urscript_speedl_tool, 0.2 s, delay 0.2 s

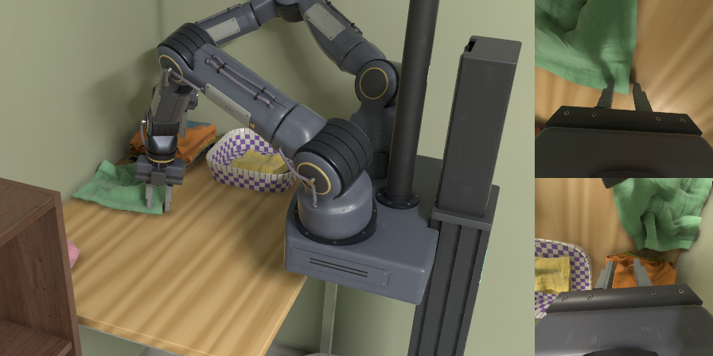R -223 739 1610, -6 99 -10, -99 -5 11, 35. L -240 844 1413, -9 100 0, 100 9 -1, 33. Base. Camera 866, 1 48 88, 100 -3 0

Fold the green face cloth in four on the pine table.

speedl(in_tool([0.000, 0.000, 0.000, 0.00, 0.00, 0.00]), a=5) # right
rq_move(175) # right
speedl(in_tool([-0.002, 0.002, 0.011, 0.00, 0.00, 0.00]), a=5) # left
rq_move(179) # left
set_base([0.000, 0.000, 0.00])
